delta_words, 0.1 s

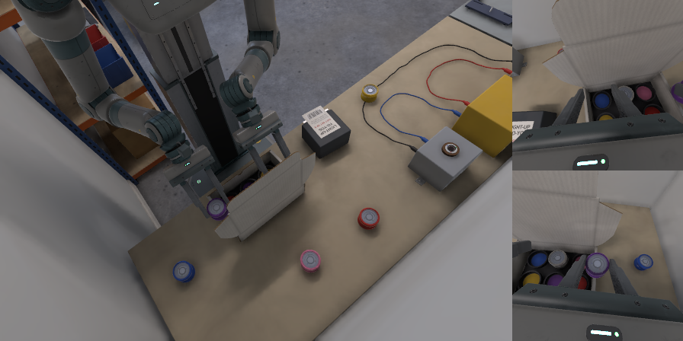R -223 779 323, 37 75 -56, -83 0 -55, 56. L -38 781 423, 37 75 -54, -83 0 -56, 66. Base. Camera 908, -12 87 48, 99 14 0

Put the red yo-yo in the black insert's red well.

R right 43 down 7 away 59 ccw 2 close 6 L right 56 up 3 away 49 tipaway 1 cw 4 B500500500
